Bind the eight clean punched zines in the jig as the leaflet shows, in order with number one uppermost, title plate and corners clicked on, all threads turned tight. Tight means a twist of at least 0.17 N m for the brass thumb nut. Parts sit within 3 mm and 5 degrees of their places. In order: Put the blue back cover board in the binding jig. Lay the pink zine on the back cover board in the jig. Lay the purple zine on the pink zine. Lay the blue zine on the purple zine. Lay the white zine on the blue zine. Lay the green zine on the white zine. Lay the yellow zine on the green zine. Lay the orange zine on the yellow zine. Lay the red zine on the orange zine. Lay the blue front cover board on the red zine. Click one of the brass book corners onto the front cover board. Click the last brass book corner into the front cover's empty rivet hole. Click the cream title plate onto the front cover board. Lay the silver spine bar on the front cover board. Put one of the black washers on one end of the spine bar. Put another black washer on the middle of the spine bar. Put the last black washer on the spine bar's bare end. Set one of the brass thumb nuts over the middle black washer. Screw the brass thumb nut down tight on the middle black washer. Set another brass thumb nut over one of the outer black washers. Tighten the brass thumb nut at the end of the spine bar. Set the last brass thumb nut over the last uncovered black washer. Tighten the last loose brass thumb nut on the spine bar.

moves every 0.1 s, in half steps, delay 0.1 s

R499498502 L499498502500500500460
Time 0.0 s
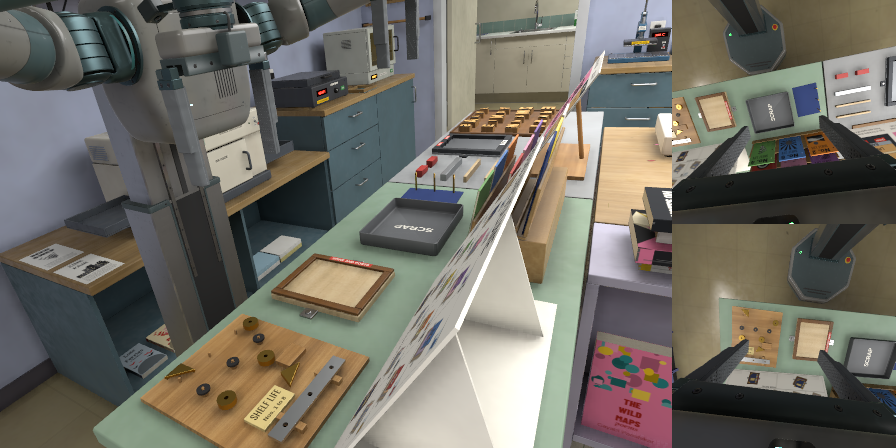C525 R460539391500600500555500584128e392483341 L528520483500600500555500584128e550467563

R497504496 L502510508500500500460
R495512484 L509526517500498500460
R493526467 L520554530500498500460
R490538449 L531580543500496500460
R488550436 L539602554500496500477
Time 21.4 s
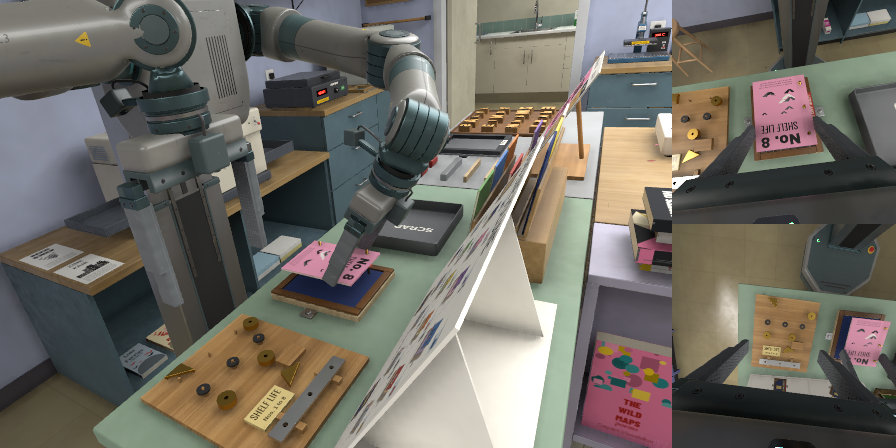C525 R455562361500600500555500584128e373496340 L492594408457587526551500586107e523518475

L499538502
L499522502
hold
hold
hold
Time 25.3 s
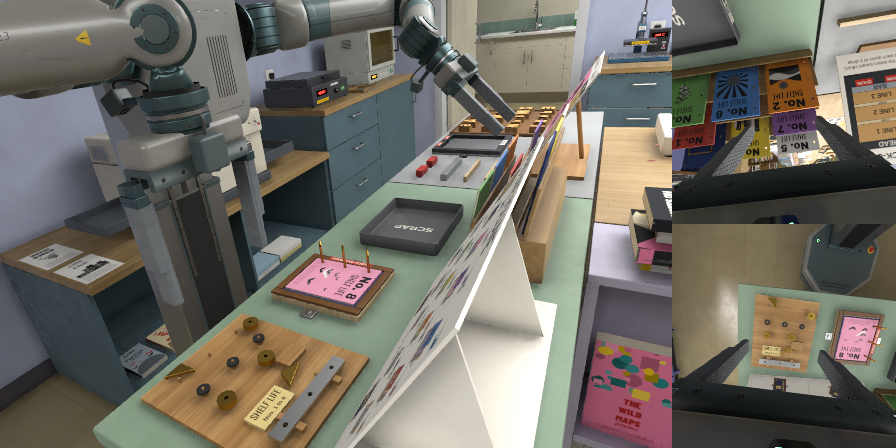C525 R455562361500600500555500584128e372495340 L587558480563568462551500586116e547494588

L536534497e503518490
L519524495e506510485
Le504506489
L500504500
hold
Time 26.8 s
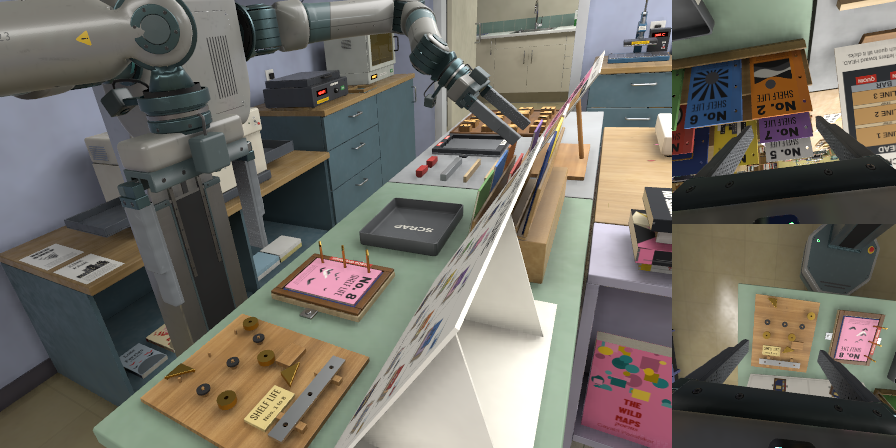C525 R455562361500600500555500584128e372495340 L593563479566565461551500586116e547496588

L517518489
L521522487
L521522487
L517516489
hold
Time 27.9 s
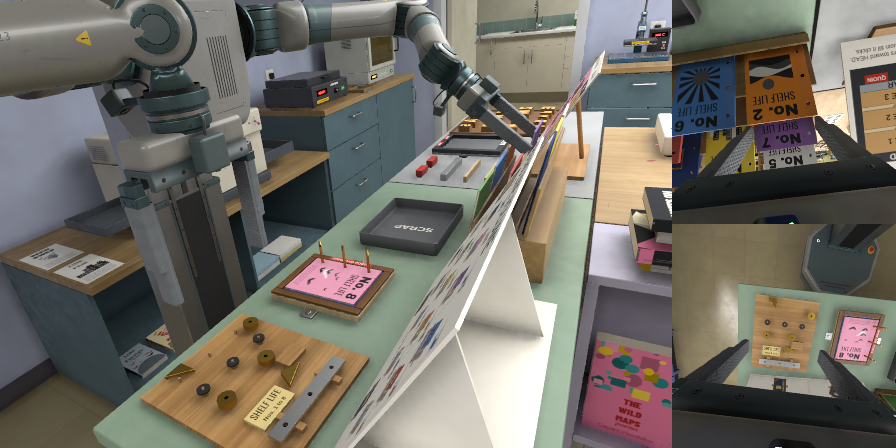C525 R455562361500600500555500584128e372495340 L597568476566564461551500586107e549499583

L500500500500500500490
L499500502500500500490
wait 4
L503478499
L506454497
Re503500502 L511416492e501456498
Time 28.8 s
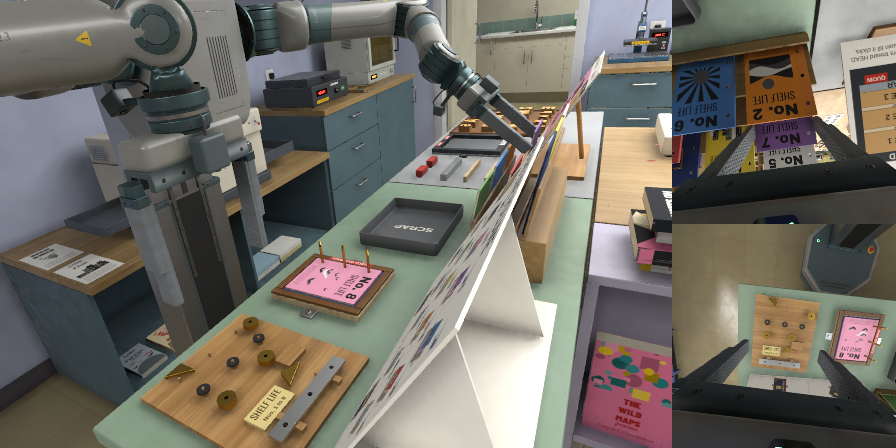C525 R455562361500600500555500584128e372495340 L598566476566565461551500586107e549498584

L514390492e500442496
L515374490e499436493
L511372488502500501500e499432490
L491392483504500509500
L467418481511500517500
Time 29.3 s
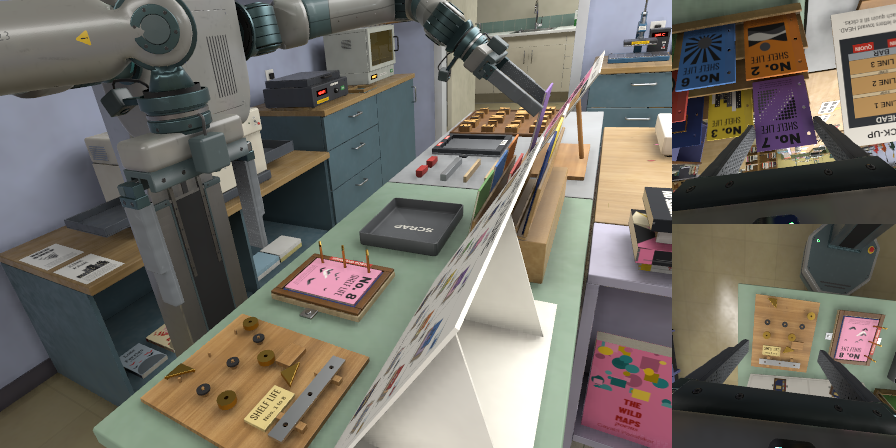C525 R455562361500600500555500584128e372495340 L600544474565565462551500586107e548486583

L437450477516500529500
L414476473521500537500
L401496468525500541500
L392506463525500541500
L390520455525500541500
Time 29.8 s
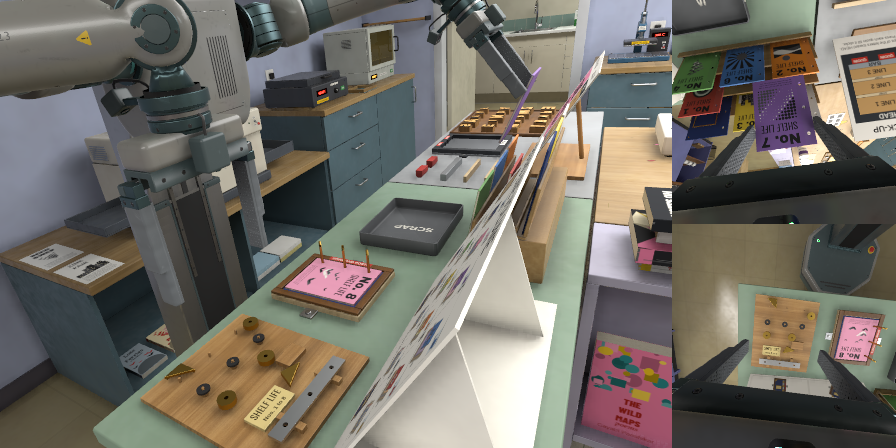C525 R455562361500600500555500584128e372495340 L585539468548583472550500586107e550475572

L386532446522500538500e513476390
L385546436522500538500e512486381
L383554430522500535500
L381558427520500534500
L380560424518500533500
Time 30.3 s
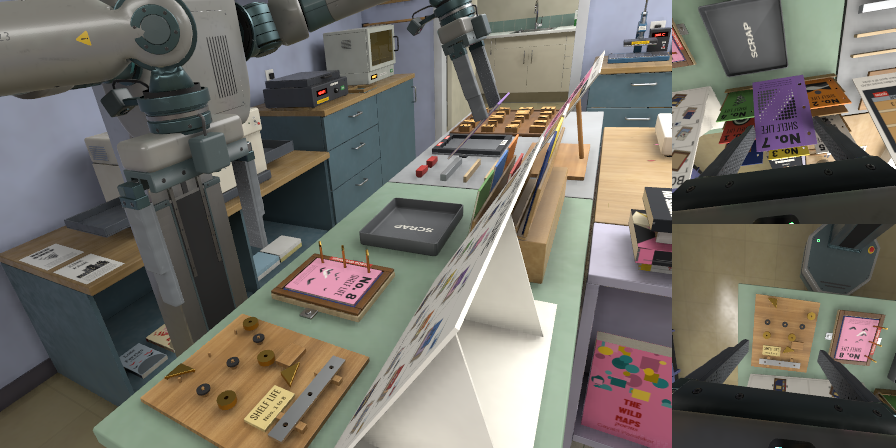C525 R455562361500600500555500584128e372495340 L563547455525596486550499586107e552472549

L380560424518500533500
L382560425518500533500
L382558425518500533500e484538368
L382558425518500533500
L382558425518500533500
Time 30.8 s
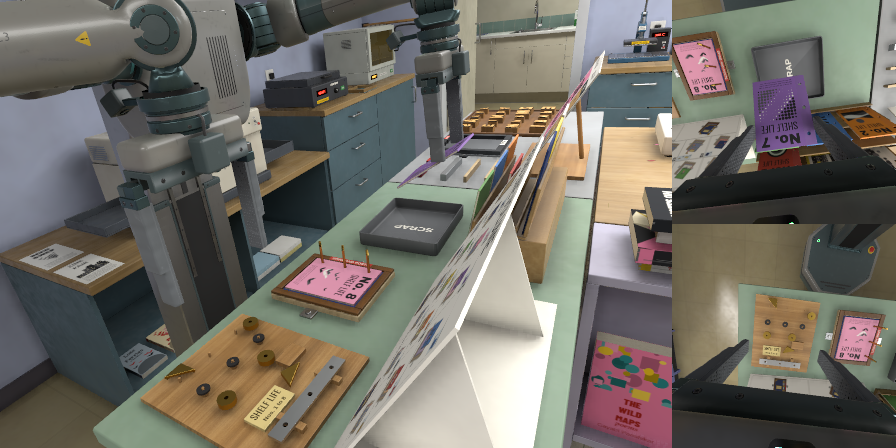C525 R455562361500600500555500584128e372495340 L539560439503600499550499586107e551479523

L382558425518500533500
L382556425518500533500
L382554425518500533500
L382554425518500533500
L382554425518500533500
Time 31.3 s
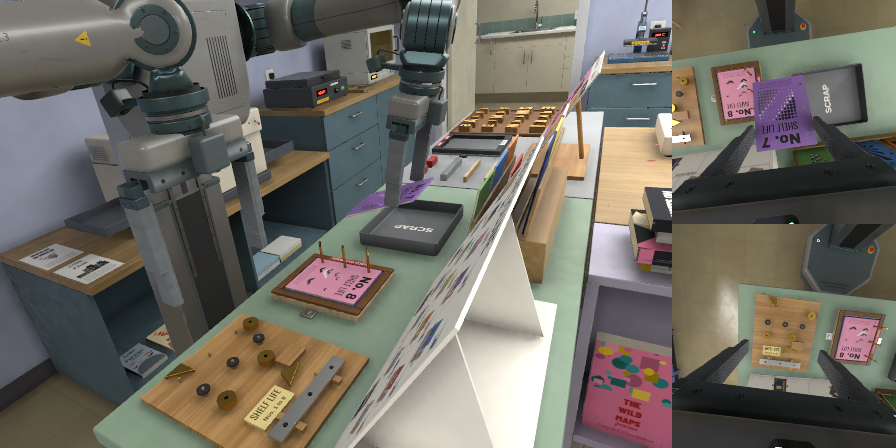C525 R455562361500600500555500584128e372495340 L516571423480597513550499586107e543491498

L382554425518500533500e423578379
L385552427516500532500e416574384
L402546438514500528500
L422540452511500522500
L449534472507500513500
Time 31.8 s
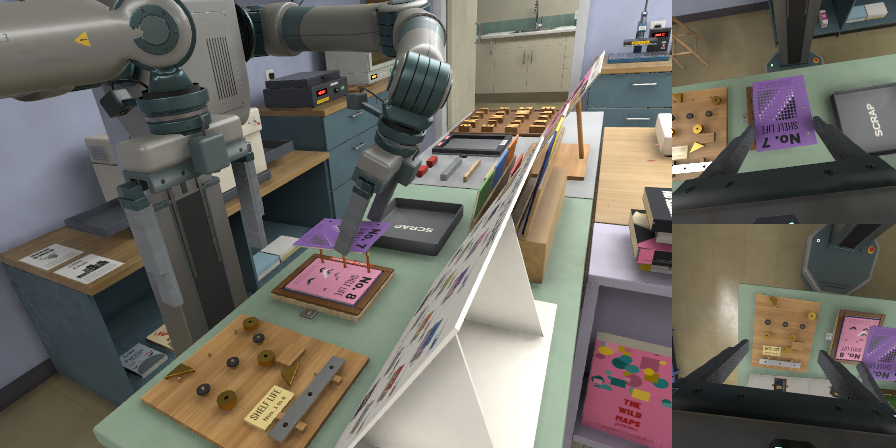C525 R455562360500600500555500584128e372495340 L495582409460588524551499586107e528505477

L473530487
L489520499
hold
hold
hold
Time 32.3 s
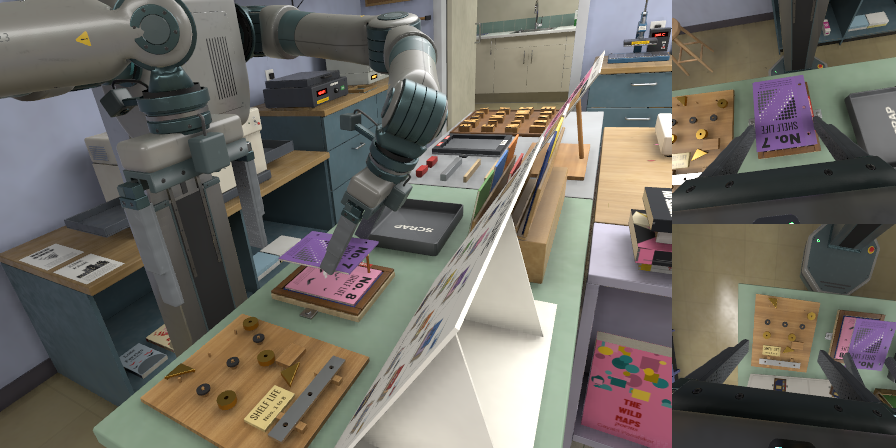C525 R455562361500600500555500584128e373495340 L492586407458587526551499586107e524509474

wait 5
L502496505
hold
hold
hold
hold
L499500502499500502500
L498504503
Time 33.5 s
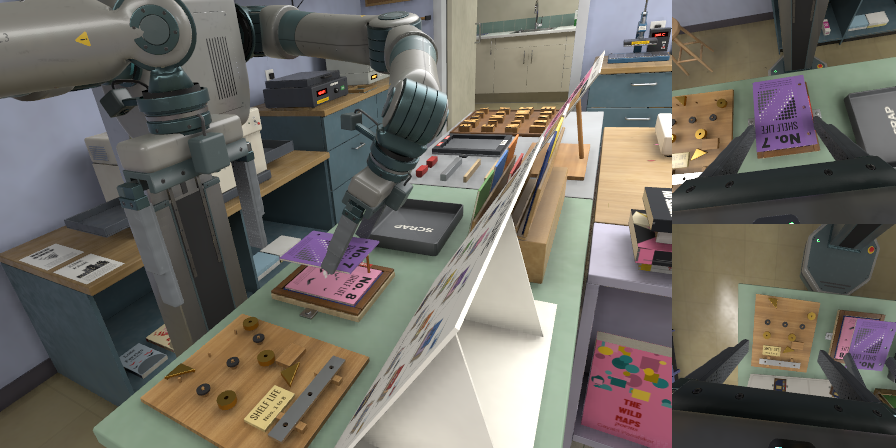C525 R455562361500600500555500584128e373495340 L492586408458587526551499586107e525509474

L498510503
L498514503499502502500
L498524503
L498532503
L498548503
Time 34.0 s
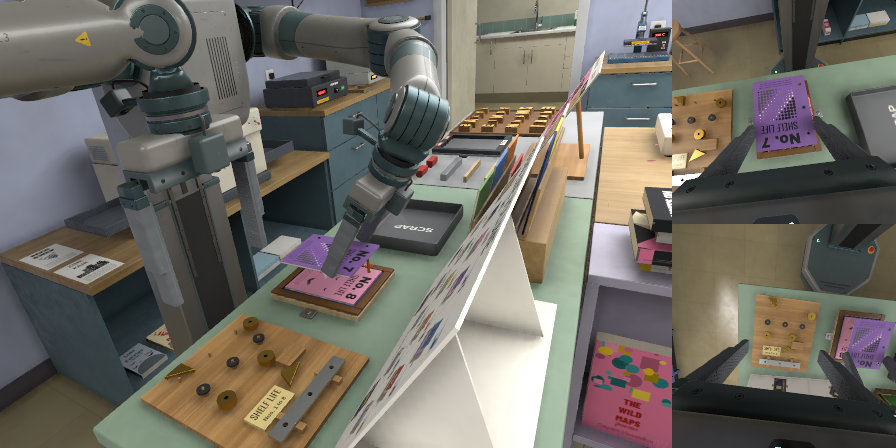C525 R455562361500600500555500584128e373495340 L492589408457586526551500586107e524512474

L498556503
L498552503
L498540503
hold
hold
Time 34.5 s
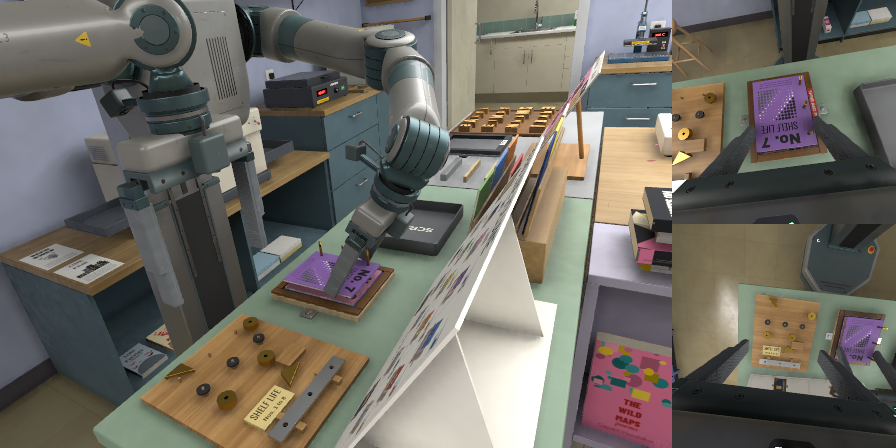C525 R455562361500600500555500584128e373495340 L492598408457586526552500586107e522518473

hold
hold
L500498504500500500510
L498498503500500500509
hold
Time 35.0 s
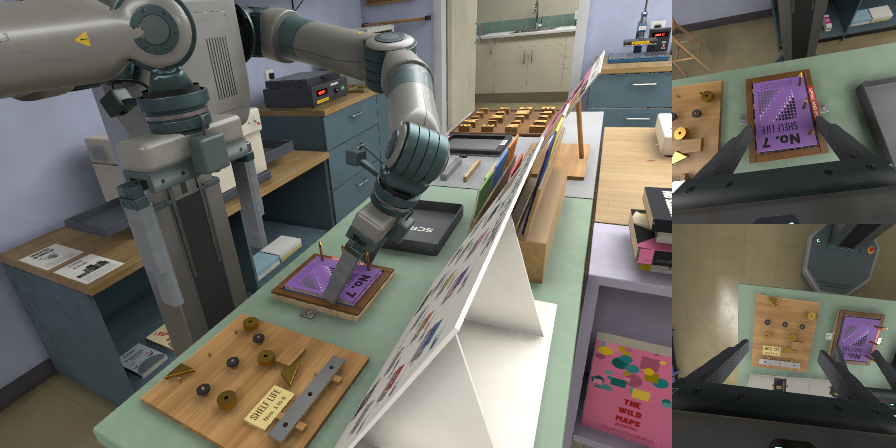C525 R455562361500600500555500584128e373495340 L492599408457587526552500586116e522518473

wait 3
L501478503
L503454504
L507426508497500496500
L516412516493498492500
L535420531489500483500
